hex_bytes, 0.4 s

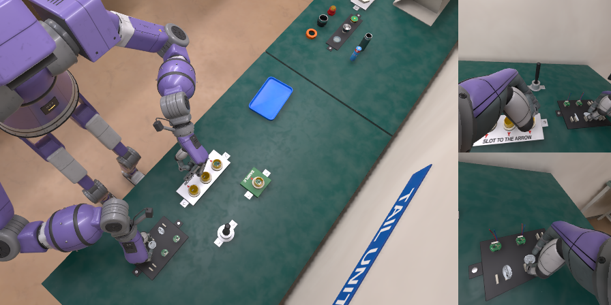R -196 1102 126, 16 95 25, 13 23 -96, 11, tips 16 28 123, 15 66 125, 7 43 67, -10 40 59. L -84 991 316, -29 78 -55, -88 1 48, 0, tips 21 -44 81, 17 -48 124, 6 -43 75, -10 -40 66. Base. Camera 1128, 4 93 37, 100 -5 0

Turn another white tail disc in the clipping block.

8067D47A77BA85688BD5C7F97CE80980381A7FF800800800800800800800800800800800800FFF800800800800800800800800800800800800800800800
